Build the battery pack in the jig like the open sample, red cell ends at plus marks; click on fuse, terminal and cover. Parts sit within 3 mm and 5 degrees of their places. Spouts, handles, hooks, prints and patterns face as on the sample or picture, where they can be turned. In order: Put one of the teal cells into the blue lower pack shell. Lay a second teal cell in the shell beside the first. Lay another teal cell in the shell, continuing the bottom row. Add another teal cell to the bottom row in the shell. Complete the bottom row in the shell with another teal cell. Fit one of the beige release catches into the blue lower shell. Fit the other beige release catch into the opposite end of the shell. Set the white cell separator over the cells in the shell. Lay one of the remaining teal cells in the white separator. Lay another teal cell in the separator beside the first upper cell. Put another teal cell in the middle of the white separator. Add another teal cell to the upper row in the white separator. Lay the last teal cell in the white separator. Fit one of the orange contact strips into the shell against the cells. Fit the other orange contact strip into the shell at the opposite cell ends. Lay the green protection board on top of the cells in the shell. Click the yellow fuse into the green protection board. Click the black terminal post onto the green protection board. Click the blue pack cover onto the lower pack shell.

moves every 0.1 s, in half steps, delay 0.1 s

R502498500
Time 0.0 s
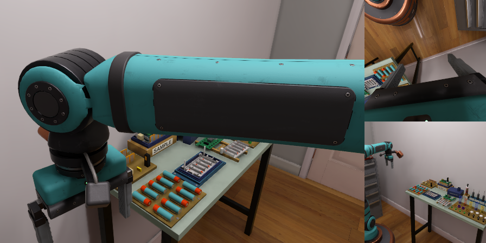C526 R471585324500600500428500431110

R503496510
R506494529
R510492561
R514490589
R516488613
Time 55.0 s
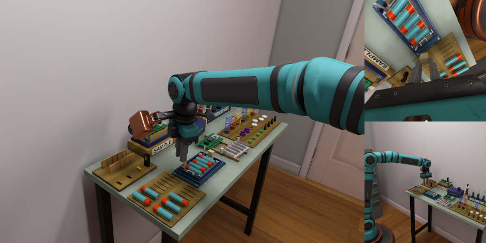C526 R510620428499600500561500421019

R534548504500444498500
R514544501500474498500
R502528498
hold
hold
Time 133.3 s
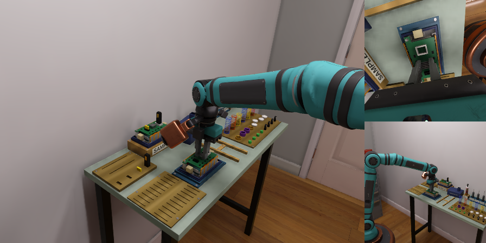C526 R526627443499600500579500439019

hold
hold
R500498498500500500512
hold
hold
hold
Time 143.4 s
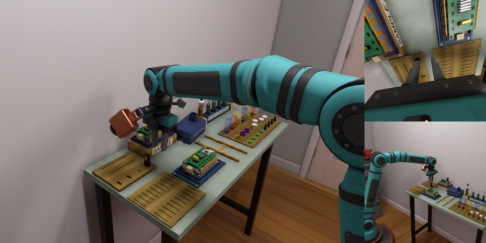C526 R485620441500600500579500439029

R470516502
hold
hold
hold
R500510498500502500500
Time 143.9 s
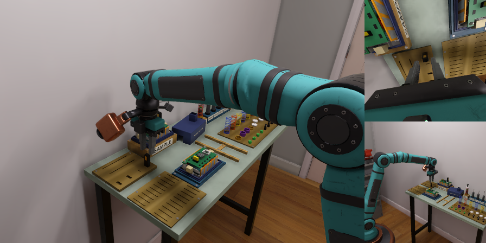C526 R479623441500600500579500439029

R500524498
R500538498
R500542498
R500538498
R500530498
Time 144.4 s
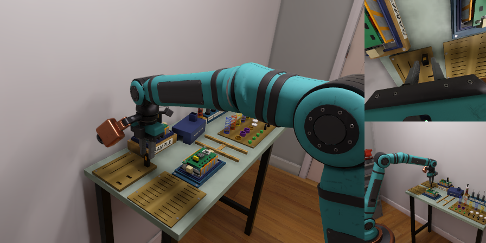C526 R479629441500600500578500438029

hold
R502506498
hold
hold
R500498498500500500481
hold
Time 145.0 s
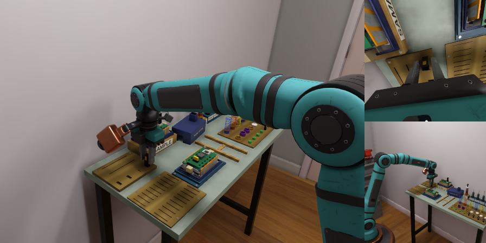C526 R479633441500600500578500438029

hold
hold
R500488498
R500472500500500500493
R518454501
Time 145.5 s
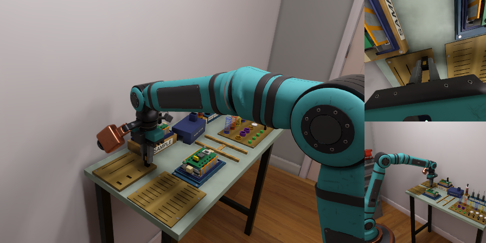C526 R479631441500600500578500438016

R550444508
R583444512
R605448518
R615456518
R619460519
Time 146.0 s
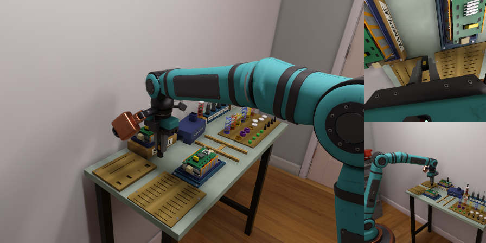C526 R495621444500600500579500438016

R619462519500498500500
R619464519
R619474519
R617482519
R601498515
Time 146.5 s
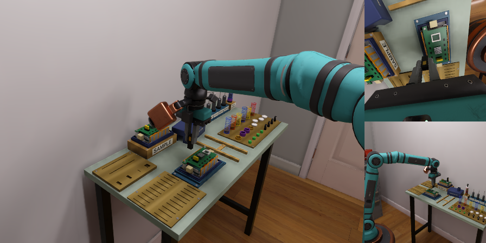C526 R521614448499600500579501439016

R573514511
R542522505
R518514501
hold
hold
